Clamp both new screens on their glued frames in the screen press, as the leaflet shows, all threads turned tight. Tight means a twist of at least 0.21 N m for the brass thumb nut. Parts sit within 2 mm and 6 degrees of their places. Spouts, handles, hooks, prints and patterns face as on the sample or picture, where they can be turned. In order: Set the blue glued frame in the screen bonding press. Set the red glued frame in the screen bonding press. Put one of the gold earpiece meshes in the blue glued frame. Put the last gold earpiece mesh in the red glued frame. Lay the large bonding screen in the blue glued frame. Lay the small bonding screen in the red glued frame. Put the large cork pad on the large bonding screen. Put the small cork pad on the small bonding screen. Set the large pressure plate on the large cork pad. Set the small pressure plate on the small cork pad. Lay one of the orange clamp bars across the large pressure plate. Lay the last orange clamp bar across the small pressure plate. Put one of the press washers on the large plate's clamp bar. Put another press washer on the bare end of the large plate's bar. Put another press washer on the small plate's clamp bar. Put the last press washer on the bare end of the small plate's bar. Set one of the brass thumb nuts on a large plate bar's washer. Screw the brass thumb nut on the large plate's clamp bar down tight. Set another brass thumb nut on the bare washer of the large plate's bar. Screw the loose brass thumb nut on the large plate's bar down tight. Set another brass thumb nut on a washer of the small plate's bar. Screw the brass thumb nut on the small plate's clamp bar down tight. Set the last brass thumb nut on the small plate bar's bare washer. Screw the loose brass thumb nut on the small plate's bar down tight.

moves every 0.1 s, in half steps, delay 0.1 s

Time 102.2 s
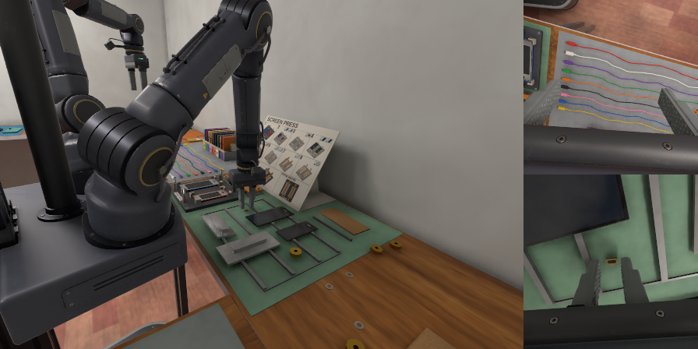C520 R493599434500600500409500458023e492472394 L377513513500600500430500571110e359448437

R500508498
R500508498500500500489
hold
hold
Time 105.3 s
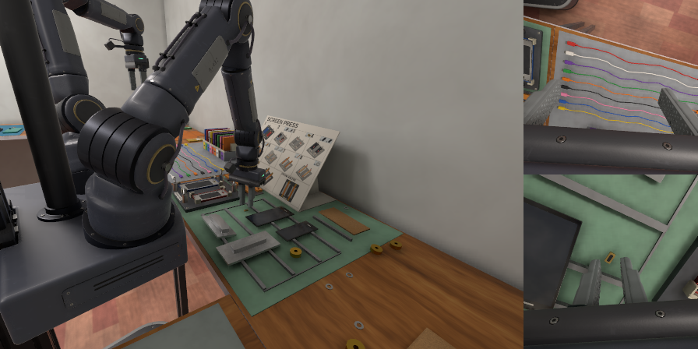C520 R493597434500600500411500546021e482469398 L377513513500600500430500571110e359448437

R500522494
R500520496
hold
hold
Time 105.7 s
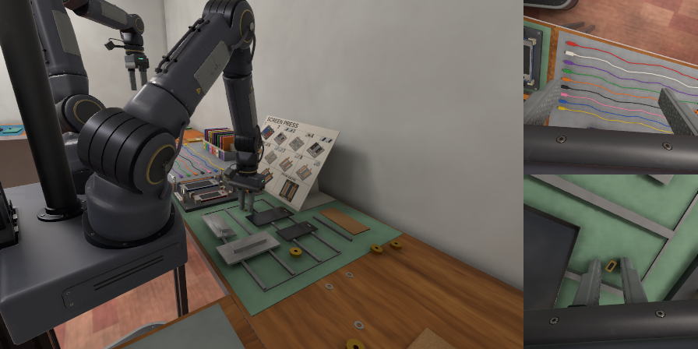C520 R492601434500600500411500546021e483472400 L377513513500600500430500571110e359448437

hold
R500500496500500500487
hold
hold
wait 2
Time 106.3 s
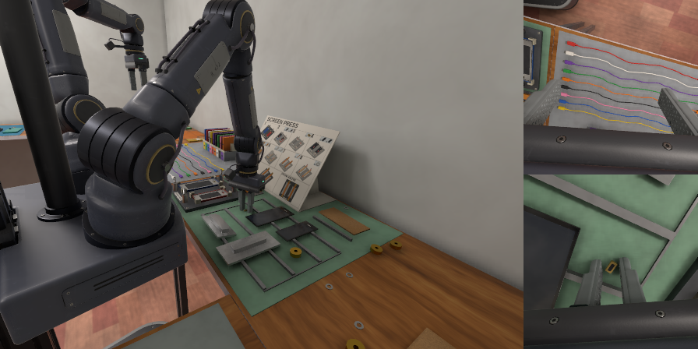C520 R493601433500600500411500546012e483472400 L377513513500600500430500571110e359448437

hold
R500498498502500500497
hold
hold
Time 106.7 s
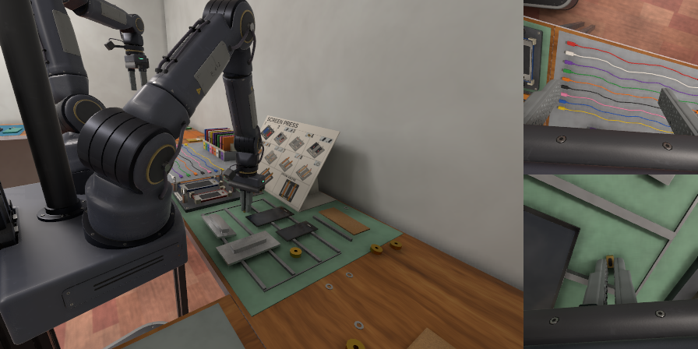C520 R493601433500600500411500546007e483472400 L377513513500600500430500571110e359448437

hold
hold
hold
hold
R500498498500500500514
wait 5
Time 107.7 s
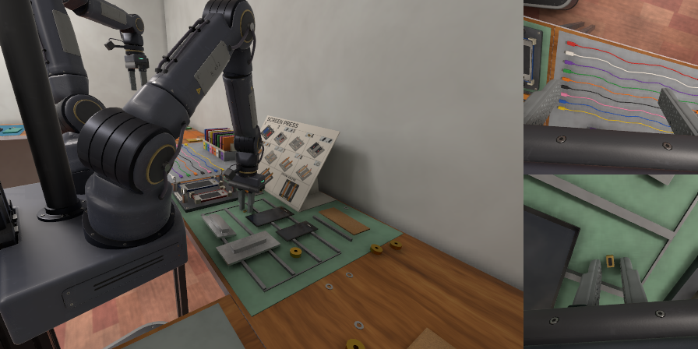C520 R492601433500600500411500546021e483472400 L377513513500600500430500571110e359448437

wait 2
R500496498500506500500
R500490498500516500500
R500484498500530500500
R500478498500544500500
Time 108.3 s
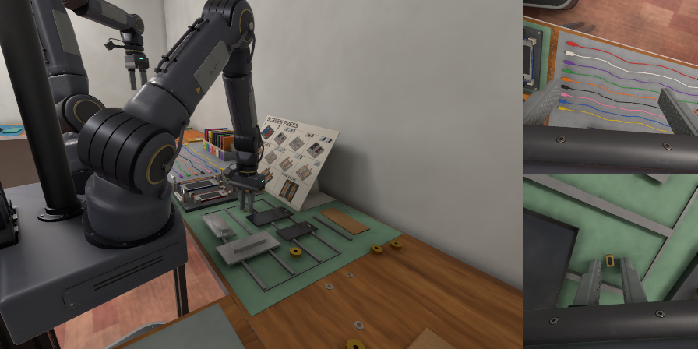C520 R492600434500600500413500550021e482471400 L377513513500600500430500571110e359448437

R500476498500558500500
R500476496500566500500
R500478496500568500500
R500478496500568500500
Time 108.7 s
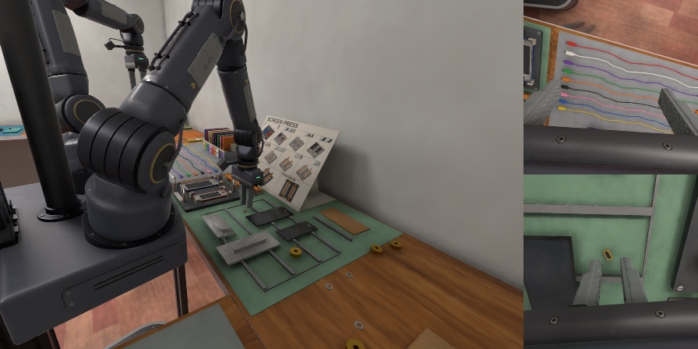C520 R492596434500600500440500580021e477468399 L377513513500600500430500571110e359448437

R500478496500564500500
R500480496500560500500
R500488494500550500500
R498496494500542500500
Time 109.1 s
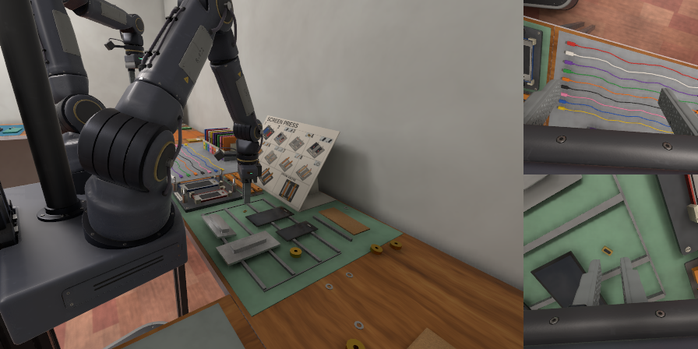C520 R492591433500600500484500599021e471465399 L377513513500600500430500571110e359448437

R498506494500544500500
R500514496500552500500
R500520496500554500500
R500520496500550500500
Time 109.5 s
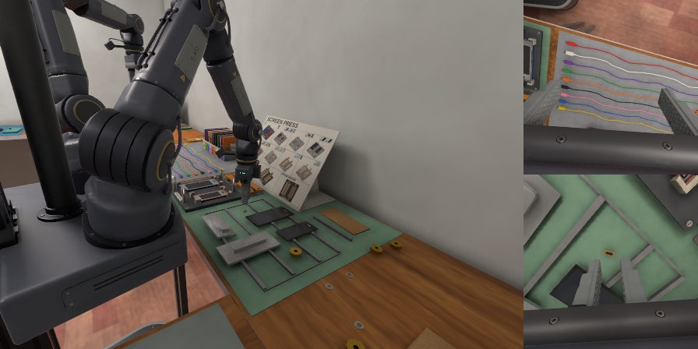C520 R492592432500600500519500598021e467466401 L377513513500600500430500571110e359448437

R500516496500536500500
R500512498500520500500
R500506498502510500500
hold
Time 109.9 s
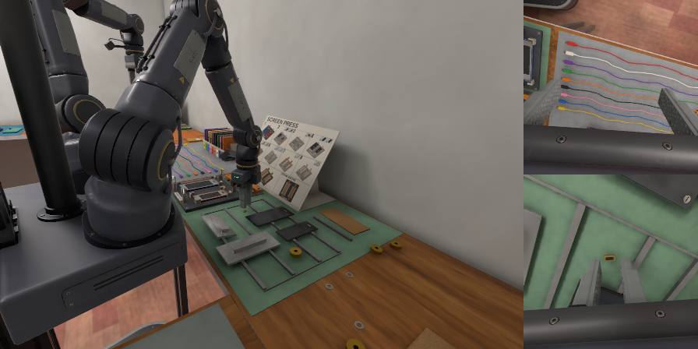C520 R492596432500600500545501589021e465469405 L377513513500600500430500571110e359448437

hold
hold
hold
R498510498498498500500
R498522496
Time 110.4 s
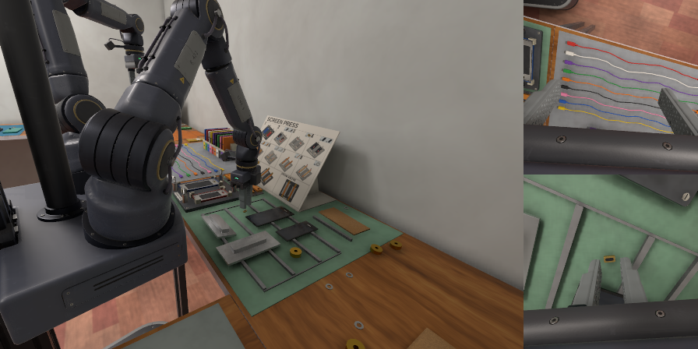C520 R492596432500600500547500588021e465469405 L377513513500600500430500571110e359448437

R498522496500498500500
R500516496
R500508498
hold
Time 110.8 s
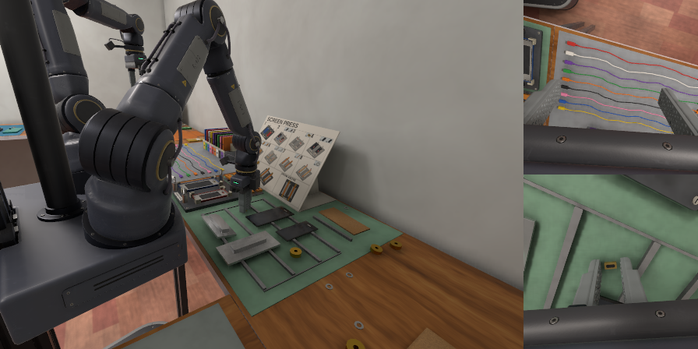C520 R492601432500600500546500589021e467472407 L377513513500600500430500571110e359448437

hold
R500498496500500500491
hold
hold
R500500498
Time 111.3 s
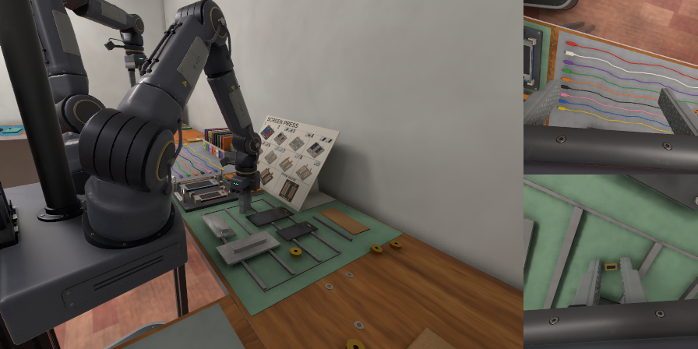C520 R492601432500600500546501589017e467472407 L377513513500600500430500571110e359448437

hold
R500500498500500500497
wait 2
R498486500
R496470502500496500500
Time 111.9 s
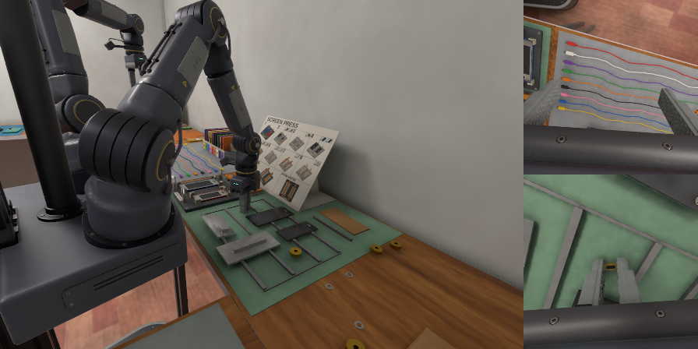C520 R492601432500600499546501589014e467472408 L377513513500600500430500571110e359448437

R487450515502486500500
R473438529500472500500
R462442544500452500500
R455458552500434500500
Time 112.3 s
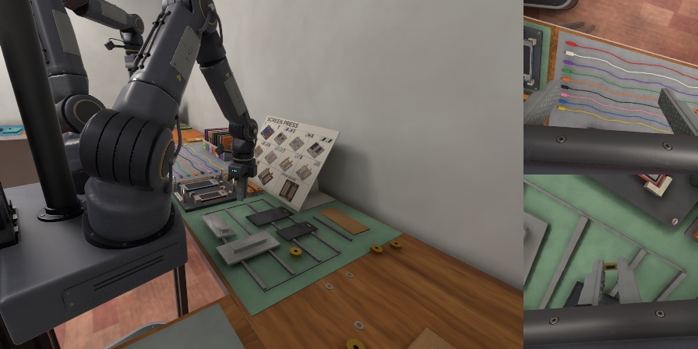C520 R488590437500600500532501595014e462467403 L377513513500600500430500571110e359448437

R453472557500424500500
R455480552500424500500
R453488553502426500500
R453496555502430500500
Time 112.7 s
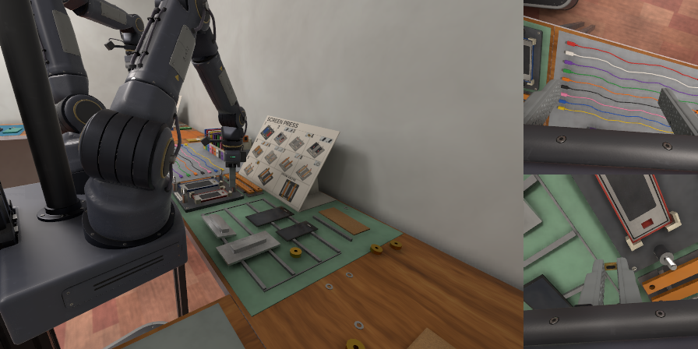C520 R478584449500600499478501598014e458465403 L377513513500600500430500571110e359448437

R458516546500446500500
R468536536500462502500
R481542519500480502500
R492534506
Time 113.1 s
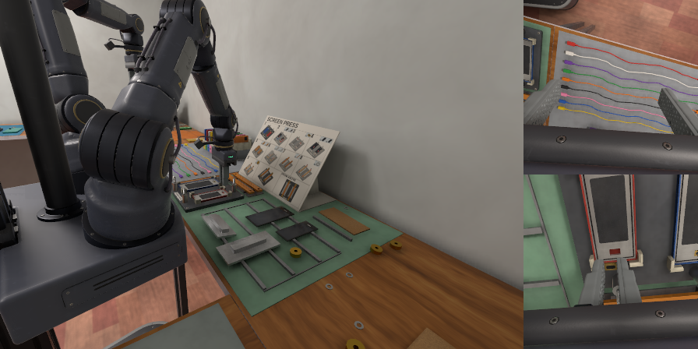C520 R470589459500600500445500583014e458471408 L377513513500600500430500571110e359448437

R498518500
R500504498502500500500
hold
hold
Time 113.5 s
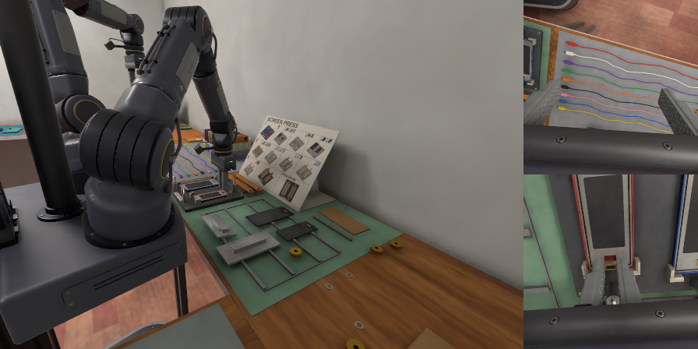C520 R470593459500600500443500582014e458474410 L377513513500600500430500571110e359448437

R500506496
R500514496500502500500
R500516496
R500512498
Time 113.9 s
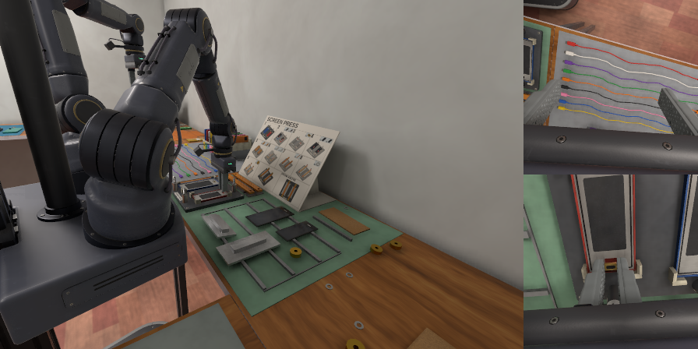C520 R469595459500600500444500583014e458475411 L377513513500600500430500571110e359448437

R500510496
R500508496
hold
R500500498
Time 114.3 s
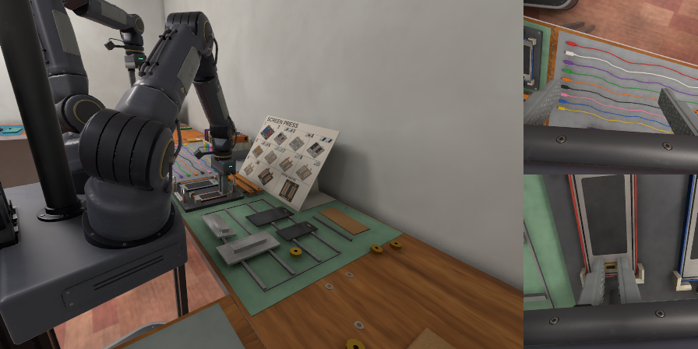C520 R469597459500600500444500583014e459476412 L377513513500600500430500571110e359448437

hold
hold
R500498498500500500505
hold
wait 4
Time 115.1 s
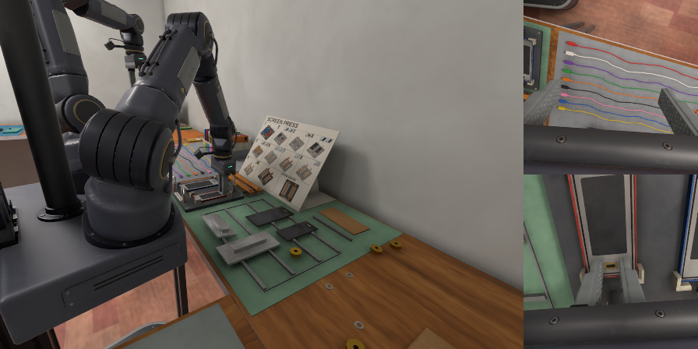C520 R469597459500600500444500583019e459476412 L377513513500600500430500571110e359448437

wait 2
R500486496
R502468494500500500540
R511446487500500500540
R525436475500500500540
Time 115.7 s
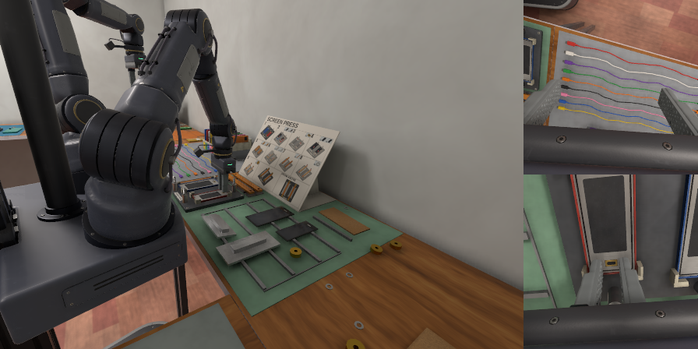C520 R470594459500600500444500583019e458474411 L377513513500600500430500571110e359448437

R546450452500500500540
R567474430500500500540
R580498418500500500531
R586512411
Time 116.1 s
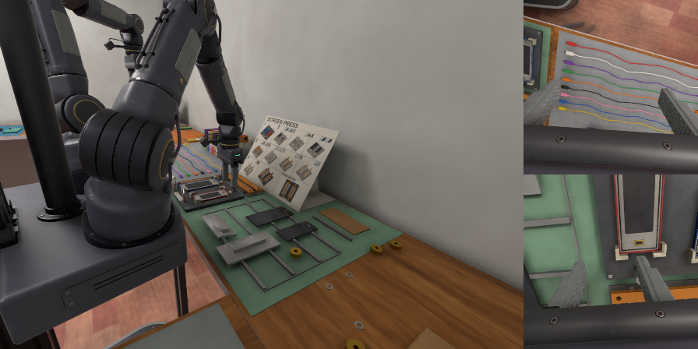C520 R479584449500600500444500583059e464465401 L377513513500600500430500571110e359448437

R589518407
R587520409500498500500
R578524418
R565526431
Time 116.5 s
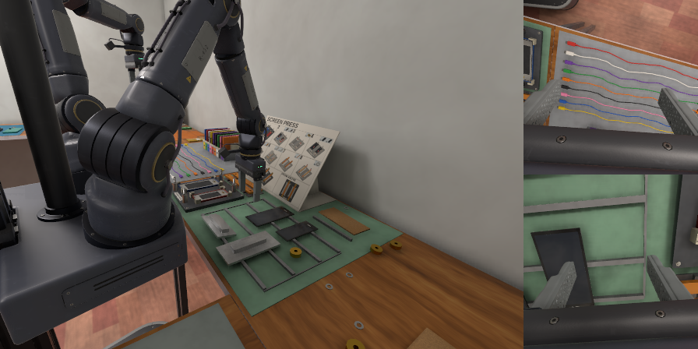C520 R497588431500600500444500583080e477463393 L377513513500600500430500571110e359448437

R544526454
R525524473
hold
R502504496
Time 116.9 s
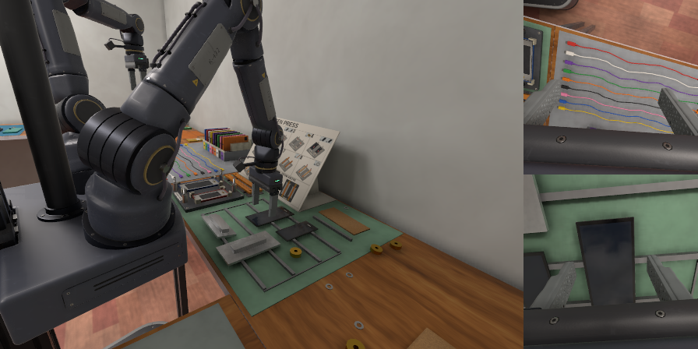C520 R507593420500600500443500582080e486465390 L377513513500600500430500571110e359448437

hold
hold
R494510496
R490522493
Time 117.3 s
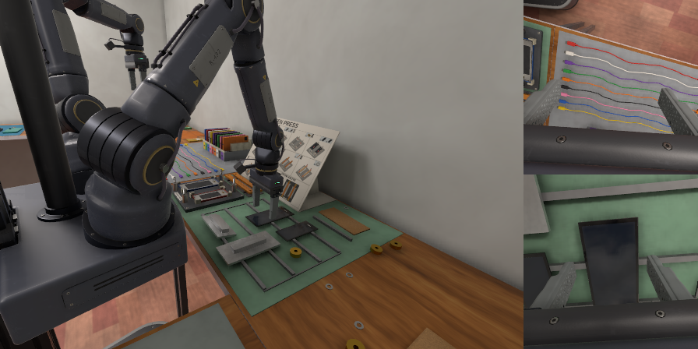C520 R507594420500600500443500582080e487466390 L377513513500600500430500571110e359448437

R490526493
R496522494
R500512496
R500504498
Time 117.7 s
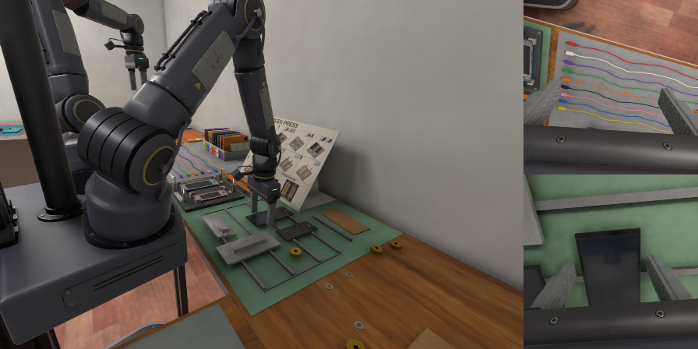C520 R506599419500600500443500582080e488468393 L377513513500600500430500571110e359448437

hold
R500498498500500500483
hold
hold
R500500498
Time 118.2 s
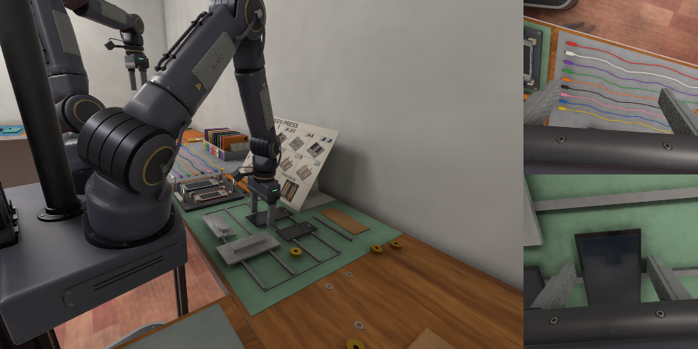C520 R506600419500600500443500582074e488469393 L377513513500600500430500571110e359448437

hold
hold
R500500498500500500494
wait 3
R498488498
R496474498
R484454501
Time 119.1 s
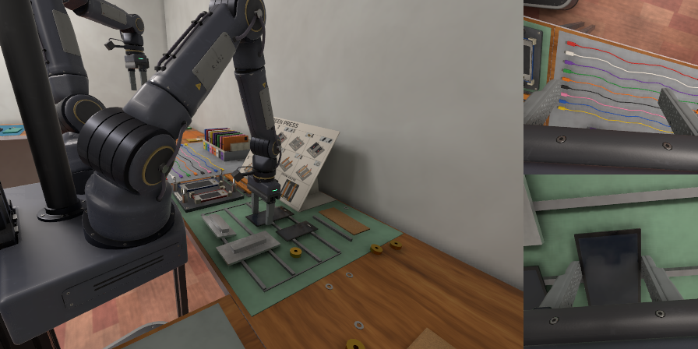C520 R506599419500600500443500582067e488468393 L377513513500600500430500571110e359448437

R466440506
R436444511
R413462517
R397476523
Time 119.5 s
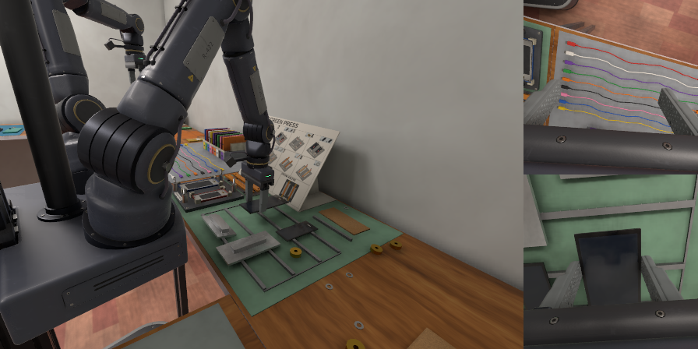C520 R498588421500600500443500582067e479461388 L377513513500600500430500571110e359448437

R391484532
R390488540
R394488548
R401486559502502500500
